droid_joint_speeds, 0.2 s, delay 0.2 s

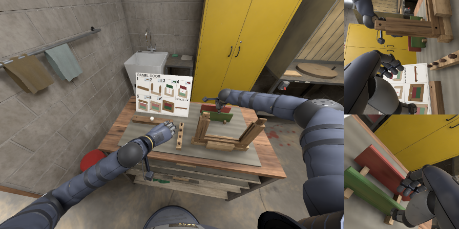R joints 85 44 -109 72 52 -53 59, 676 -373 127, -5 -22 -97, 97 -23 0, 32, tips 15 24 125, 21 70 125, 4 71 125, -13 71 122, -27 73 109. L joints 26 30 -54 134 6 -63 -14, 457 9 213, 73 3 -68, -23 95 -21, 68, tips 15 -5 124, 21 -88 125, 4 -89 125, -12 -89 122, -27 -89 109. Torso joints 844. Base. Head -5 46. Camera 130 -7 676, 69 -6 -72, -9 -100 0

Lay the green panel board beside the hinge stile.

[-0.14, -0.07, 0.01, -0.13, -0.08, 0.10, 0.06, 0.67, 0.000, 0.000, 0.000, 0.000, 0.000, 0.000, 0.000, 0.000, 0.000, 0.000, 0.000, 0.000, 0.000, 0.000, 0.000, 0.00, 0.00, 0.00, 0.00, 0.00, 0.00, 0.00, 0.29, 0.000, 0.000, 0.000, 0.000, 0.000, 0.000, 0.000, 0.000, 0.000, 0.000, 0.000, 0.000, 0.000, 0.000, 0.000, 0.000, 0.000, 0.000, 0.00, 0.00, 0.00]
